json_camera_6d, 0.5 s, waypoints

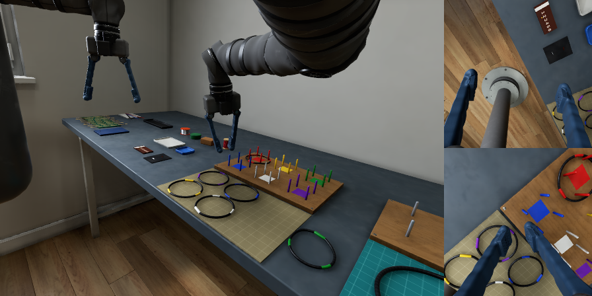R 9 -5 695, 6 89 45, 96 -18 23, 22. L -329 -152 670, -7 95 32, 99 2 17, 124. Camera 301, 8 -95 -31
{"right": {"position": [0.009, -0.005, 0.695], "rotation": [-0.282, -0.411, 0.867, 0.957, -0.181, 0.226], "gripper": 0.022}, "left": {"position": [-0.329, -0.152, 0.670], "rotation": [-0.155, -0.324, 0.933, 0.985, 0.017, 0.170], "gripper": 0.124}}

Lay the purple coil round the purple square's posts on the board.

{"right": {"position": [-0.065, 0.027, 0.651], "rotation": [0.093, -0.307, 0.947, 0.993, 0.097, -0.066], "gripper": 0.022}, "left": {"position": [-0.329, -0.152, 0.670], "rotation": [-0.155, -0.324, 0.933, 0.985, 0.018, 0.170], "gripper": 0.124}}
